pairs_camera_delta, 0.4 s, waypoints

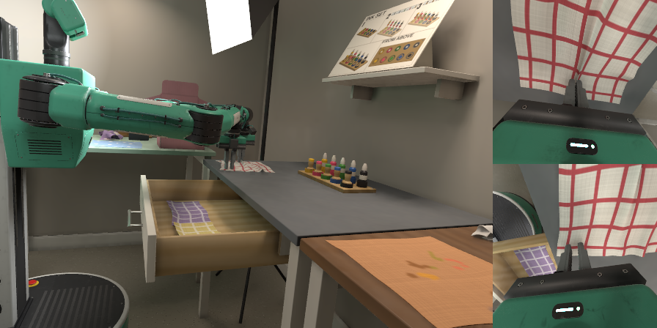R -69 8 1265, -9 98 17, 94 3 34, 13. L -27 -19 1465, -8 98 17, -94 -2 -33, 2. Base. Camera 1040, 8 -98 -17

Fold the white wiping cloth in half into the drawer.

R: position x=+11 y=-18 z=-1 rotation rx=-0.1 ry=+1.5 rz=+0.2 grip=+3 | L: position x=-1 y=+4 z=+1 rotation rx=+0.0 ry=+0.0 rz=+0.2 grip=+1
